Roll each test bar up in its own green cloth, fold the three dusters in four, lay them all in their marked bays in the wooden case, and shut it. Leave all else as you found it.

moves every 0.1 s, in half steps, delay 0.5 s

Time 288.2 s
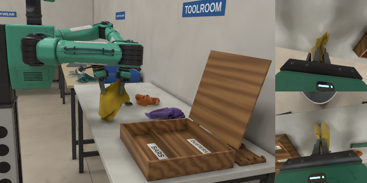C514 R450596601517598507463500593007e487533518 L474599611485599494536500407009e441513692

R491500517 L494496519
R493500511 L495498512
R494504503502500502500 L496502502502500502500
R497508494504500504500 L499504494504500502500
R499514486506502503500 L503510488506500503500
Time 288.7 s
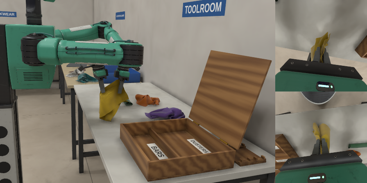C514 R449596607517598507463500593007e488533524 L471599616484599494537500407009e439512696

R500518482508502503500 L504516482509502505500
R502522480510502505500 L504518480510502505500
R500522478510502505500 L504518478510502505500
R500524476510502505500 L504520476510502505500
R502526474510500505500 L506522475510502505500
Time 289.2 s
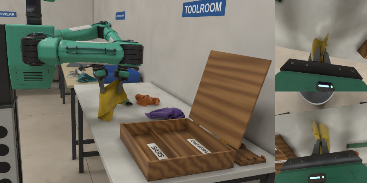C514 R448597609516598508463498593007e488533526 L471600618484599495537501407009e438512697

R503528472510500505500 L506524473512500503500
R503528470512502505500 L507524469512500503500
R503530468512502505500 L507524467512502505500
R505530465512502505500 L507526467510502505500
R505532465510500505500e472520430 L507526467510502505500
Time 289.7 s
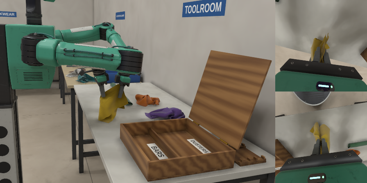C514 R450602604513598517465488593007e487539514 L472605612480598505535512407009e444515686

R503534466510500505500e470516430 L507526467512502505500
R503532468512502505500e466516431 L507526467512500505500
R503534466512502505500 L507528465510500505500
R505532465510502505500 L507526467510502503500
R503530468510500505500 L507524467510502503500
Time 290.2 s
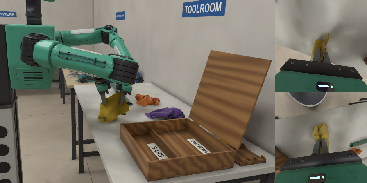C514 R452610596509596528467476592007e481546496 L474613604476596516533523408009e450519671

R503528468510500503500 L509522469510502503500e503542444
R503528468508502503490 L507522469508502503500e500554452
R503528470508502503500 L507518469508500503500e498550450
R503526470508502503500 L507516469508500503500e494548452
R501520472506500503500 L507512471506502501500e494544454
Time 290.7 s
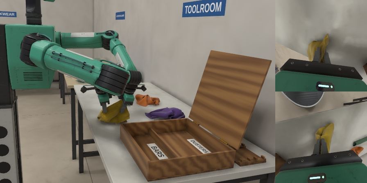C514 R454618587506592538470465589004e472551478 L477621595473592527530535411009e453527654

R500518474504500504500 L506512475504502502500e492538461
R500514478504500504500 L506508479502500502500
R500514480 L504506480502498502500
R498512480 L506504479e491536471
R498510482500500502500 L507504483e490548483
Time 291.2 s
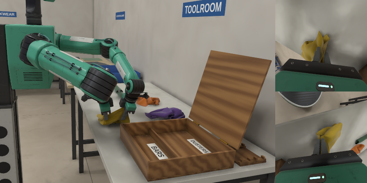C514 R457625578505589546472457586004e462552464 L479627586471589535528543414009e453538640

R497508486 L505502488500500500500e489552489
R495506490 L503500492e489546489
Le493528491
hold
hold
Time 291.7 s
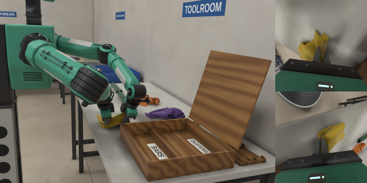C514 R458629572503587549473454584004e456551457 L481630579470587538527546416009e451546632

R494502503500500502511
hold
hold
hold
R496498500500498500515
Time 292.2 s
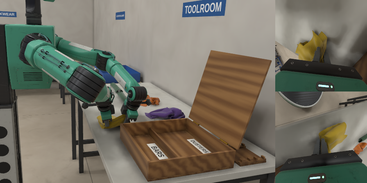C514 R459630570503587549473453584004e454550455 L481632577470587539527547416009e449555631

hold
R498498500500500500504
R498490496
R497478488500500498503
R494462480
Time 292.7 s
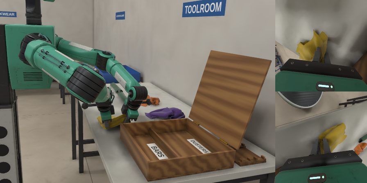C514 R458630570503587549474453584015e454550456 L482631577470587539527547416009e449555631

R496454474500500500503
R496450474
R496452478500500500504
R499456486500498498500 L498496504498502500500
R503460492500496498504 L497492506496504500500
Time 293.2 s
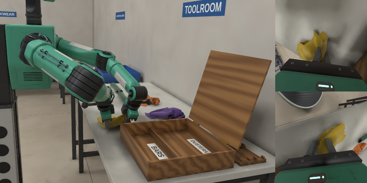C514 R458628568503587550473453584037e453549454 L482631577470587538527547416009e449555631

R506462495500492496500 L497484508492508499500
R510464497501488492503 L497478510490510497500
R512466497501484488500 L497474514486514497500
R514466497501480486504e491484493 L497470516482516498500
R516466501503478484500e493482495 L498464518480518498500
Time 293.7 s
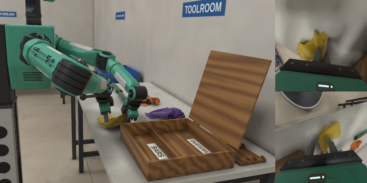C514 R458616562503587550472453584044e445542447 L481631577470587538526546415009e449555631

R518466502503476484504 L496462520478522498500
R518466502502474482500 L496458522476524496500
R518466502502472482504 L494456523474524496500
R520466502502472480500 L494452525474524496500
R520466502502472480503 L494450525474524496500
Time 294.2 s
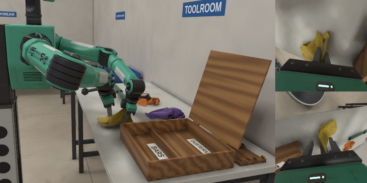C514 R461607560504586551458455579055e442538444 L481626580476592531518536408009e452550642

R518466504502472480500 L492452525474524496500
R519466506500472482504 L492452525476524496500
R519468506500474482500 L492454523476524496500
R517466507502474482500 L492454523478524496500
R515464511507474485500 L490454527486526497500
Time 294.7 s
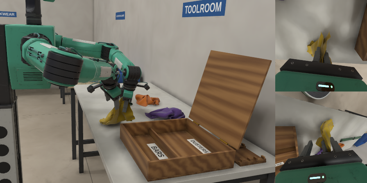C514 R467598561505584554434462564063e440535443 L481615585484598514497513401008e452545662

R513462515509474487504 L489452531496528496500
R514462521511472487500 L489450535500532496500
R512460527513472487503 L489446537502536496500
R511458533513470487500 L488444541502536496500
R511456535513470487500 L486440543501536494500
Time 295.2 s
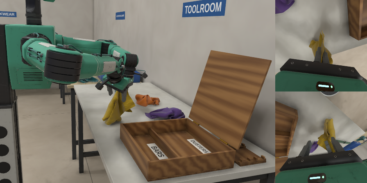C514 R473590562505582557414475544070e440534443 L480602591489599494475491404003e448542680

R511458537513470487500e532492521 L486438545501538494500e494482519
R509460537513470489504 L486438543499538494500e481470536
R509462537513470489500e532498525 L484440544500538496500
R507464536513472489500e533496527 L484440546502536496500
R507464532511476489500 L486440543502536496500
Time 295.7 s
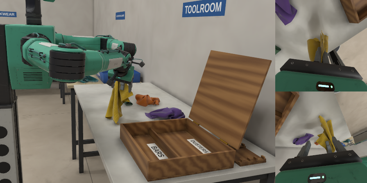C514 R477580567498575566403482518077e443533445 L477589600490599495447491416003e445534689

R504472528509480491504 L486444541502534496500
R504476524507484491500 L487446539500532496500
R502482518505488493500 L487452535500530496500
R499490510502492496500 L489456531502526496500
R498494504 L491460529502522496500
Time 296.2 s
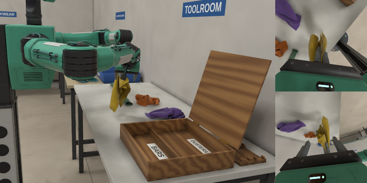C514 R481569577487567573401493489081e452532451 L474573612495600498421495439003e440525698

L490468523500518498500
L492474519500514498500e485480515
L495486510e492480505
L496494504500502500500
hold
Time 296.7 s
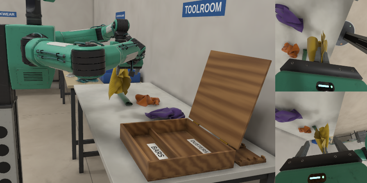C514 R482564582480564574403500475085e457532455 L472559622498600500407498464003e434519706

hold
hold
hold
R496498502
L496500502
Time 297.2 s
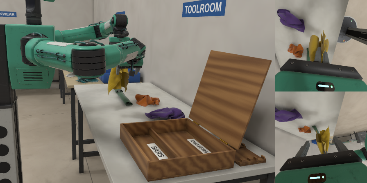C514 R482564582481564574403500475085e457532456 L471554626500600500403500474003e431515709

hold
hold
hold
hold
hold
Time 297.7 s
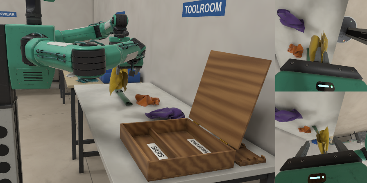C514 R482564582481564574403500475085e457532456 L471554626500600500403500474003e431515709

hold
hold
hold
hold
hold
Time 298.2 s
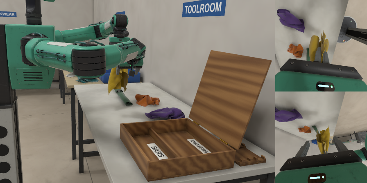C514 R482564582481564574403500475085e457532456 L471554626500600500403500474003e431515709

hold
hold
hold
hold
hold
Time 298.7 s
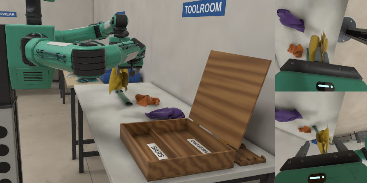C514 R482564582481564574403500475085e457532456 L471554626500600500403500474003e431515709

hold
hold
hold
hold
hold
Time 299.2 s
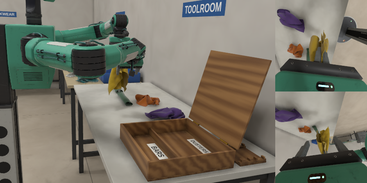C514 R482564582481564574403500475085e457532456 L471554626500600500403500474003e431515709

hold
hold
hold
hold
hold
